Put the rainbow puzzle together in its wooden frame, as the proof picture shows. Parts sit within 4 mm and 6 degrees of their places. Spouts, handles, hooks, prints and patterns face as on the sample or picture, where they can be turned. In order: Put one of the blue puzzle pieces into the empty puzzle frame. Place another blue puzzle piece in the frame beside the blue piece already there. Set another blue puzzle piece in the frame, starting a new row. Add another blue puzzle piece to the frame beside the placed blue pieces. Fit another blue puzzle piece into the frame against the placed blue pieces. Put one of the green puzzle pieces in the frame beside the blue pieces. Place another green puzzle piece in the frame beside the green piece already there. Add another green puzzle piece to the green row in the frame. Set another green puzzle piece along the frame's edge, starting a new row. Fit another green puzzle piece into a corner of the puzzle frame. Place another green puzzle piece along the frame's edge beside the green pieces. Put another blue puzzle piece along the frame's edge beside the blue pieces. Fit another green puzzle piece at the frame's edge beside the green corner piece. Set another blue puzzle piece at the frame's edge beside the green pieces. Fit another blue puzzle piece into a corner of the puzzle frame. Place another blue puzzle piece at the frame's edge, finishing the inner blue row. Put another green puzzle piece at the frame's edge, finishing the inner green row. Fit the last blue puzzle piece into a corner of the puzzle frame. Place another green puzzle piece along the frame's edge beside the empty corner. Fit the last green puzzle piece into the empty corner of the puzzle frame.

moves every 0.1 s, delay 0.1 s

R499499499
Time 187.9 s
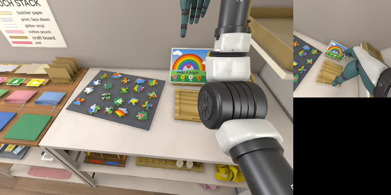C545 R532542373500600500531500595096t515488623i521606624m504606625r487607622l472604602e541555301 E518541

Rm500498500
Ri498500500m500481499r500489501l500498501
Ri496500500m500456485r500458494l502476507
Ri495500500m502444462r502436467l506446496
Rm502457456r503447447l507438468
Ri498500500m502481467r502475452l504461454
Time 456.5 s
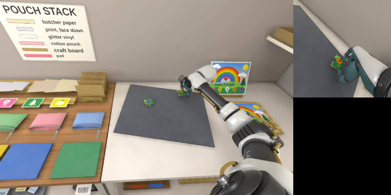C542 R564634413500600500481500598024t516520607i517572608m506545564r490543556l478542551e590592310 E465538

B491497436
B490497429
B490497427
B490496428
B491497435
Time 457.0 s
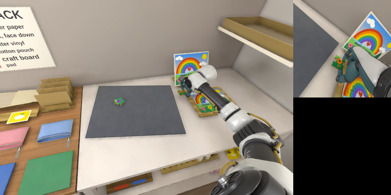C542 R563634413500600500481500598024t516520607i517572608m506545564r490543556l478542551e590591311 E465538

B493497446
B495498459
B497499475
hold
hold
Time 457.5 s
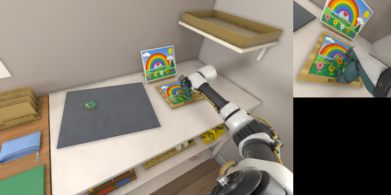C542 R563634413500600500481500598024t516520607i517572608m506545564r490543556l478542551e589591311 E465538

hold
hold
hold
hold
hold
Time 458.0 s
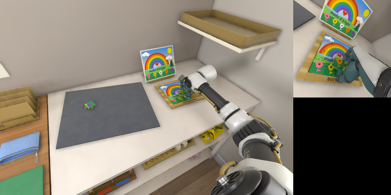C542 R563634413500600500481500598024t516520607i517572608m506545564r490543556l478542551e590592311 E465538

R507495500500497500500
R516492502500494500500
R527492504500491500500
R532497505500489500500
R533502506501488500500
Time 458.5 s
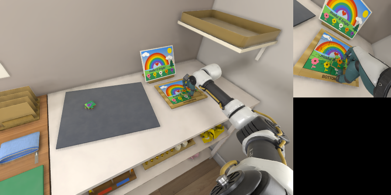C542 R571632414500600500472500596024t516520607i517572608m506545564r490543556l478542551e592586312 E465538

R529507505501489500500
R521511503500492500500
R512513500500495500500
R504509499
hold
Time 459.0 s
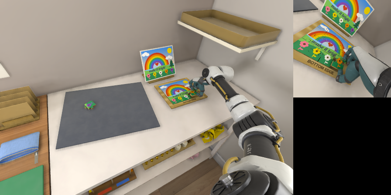C542 R581637417499600500459500591024t516520607i517572608m506545564r490543556l478542551e588586315 E465538

R500498498
hold
hold
R500497498500499500500
R500498498501499500500
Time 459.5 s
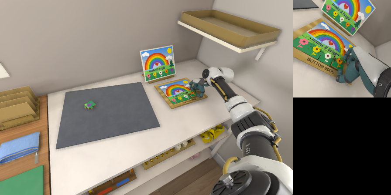C542 R582638417500600500459500591024t516520607i517572608m506545564r490543556l478542551e588587315 E465538

R499498498504499501500
R500498497507499503500
R500499497507499502500
R500500497
R499501497502500500500
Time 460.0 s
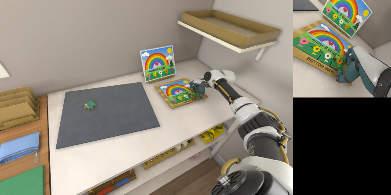C542 R582639417497600507457493590024t516520607i517572608m506545564r490543556l478542551e592585312 E465538

R499501498
R499500497500501500500
hold
R501498498497501501500
R501500499494501502500
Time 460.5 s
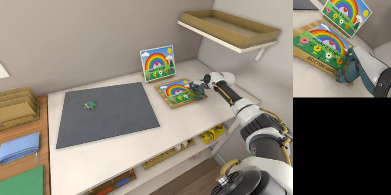C542 R582640417497600508458492590024t516520607i517572608m506545564r490543556l478542551e593585312 E465538

R499500499493501503500
R497500499493500502500
R498500498
hold
R500498498500500500500
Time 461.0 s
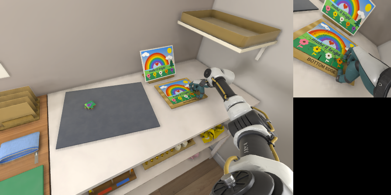C542 R581641417494600498459499591024t516520607i517572608m506545564r490543556l478542551e586587317 E465538

hold
hold
hold
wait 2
R499498497
R499497496
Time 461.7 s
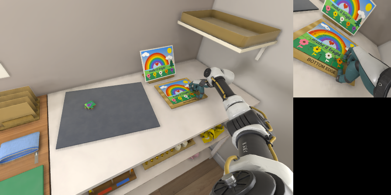C542 R581641417494600498458499591024t516520607i517572608m506545564r490543556l478542551e585587317 E465538

hold
hold
hold
Rt500510497i502490496m500500499
Rt500503499i501496499
Rt500499500i500501500m500500501
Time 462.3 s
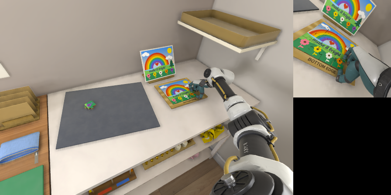C542 R581641417494600498458499591024t516520607i517572608m506545563r490543556l478542551e586587317 E465538

Rt499497500i499503500m500500501
Rt499496500i499505500
Rm500499502r500499502l500499501
Rt500499500m500499505r500499504l501498505
R499494498t500499500i499502499m500499507l500499503
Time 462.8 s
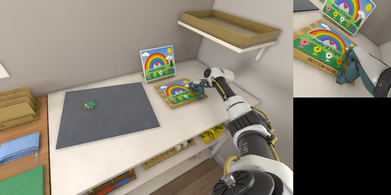C542 R581641417494600498458499591029t515516607i516577608m506544565r490542557l478541552e586587317 E465538

R498488497501500498500m500500506r501497504l501498504
R491482496501499497500i500501500m500500505r500499505l501498503
R479480493501498497500r500499505
R463482491501497497500m500500502l500500502
R447486488501496497500
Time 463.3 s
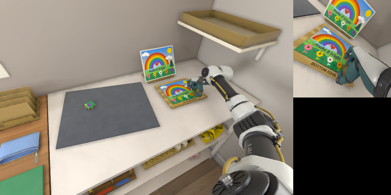C542 R576635416497600499457500590030t516515607i516579608m506543573r490540565l479538558e589586315 E465538

R436491487501495498500m500500501l500500501
R430496486500494499500r500500501l500500501
R428497486500494500500
R428498486500494500500
R429498486500494500500
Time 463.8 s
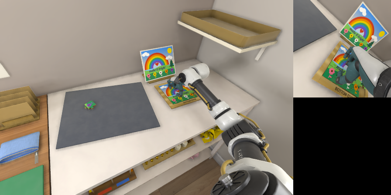C542 R541632409500600500448500586030t516515607i516579608m506543574r490540566l478539559e579599314 E465538

R428499485500494500500
R429498486500494500500
R427498485500494500500
R428498486500494500500
R428498485500494500500
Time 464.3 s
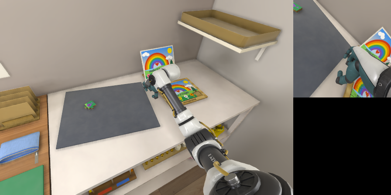C542 R510633403500600500441500581030t516515607i516579608m506543574r490540566l478539559e556611315 E465538

R429498486500494500500
R429498485500494500500
R428498486500494500500
R428498485501494500500
R429498486501494500500
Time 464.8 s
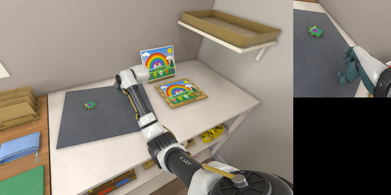C542 R475632396500600499433501574030t516515607i516579608m506543574r490540566l478539559e523614312 E465538

R429499485501494500500
R432500486500494500500
R439504487500495500500
R453508490500496500500
R466513493501497501500
